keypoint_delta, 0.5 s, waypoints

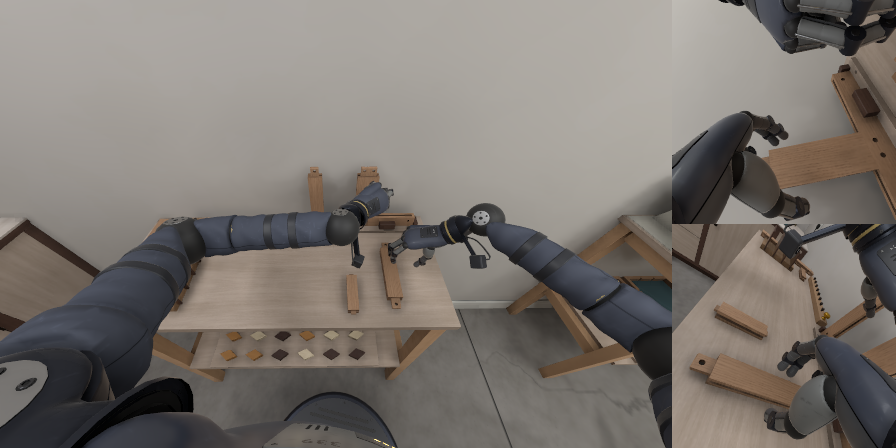R 197 536 357, -12 99 3, -97 -13 21, 48, tips 15 16 124, 23 80 125, 6 79 125, -10 40 66, -21 39 59. L 87 422 491, -14 46 87, -96 15 -24, 77, tips 15 -1 125, 24 -92 126, 6 -93 126, -10 -41 64, -21 -39 58. Base. Head 12 47. Camera 617, 0 73 68, 100 0 0

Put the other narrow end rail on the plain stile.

R454520508537492491523510462t500498500i500501500m500501500r500500500l500500500 L490398517514594383484597432t500500500i500500500m500500500r500501501l500500502 E501500
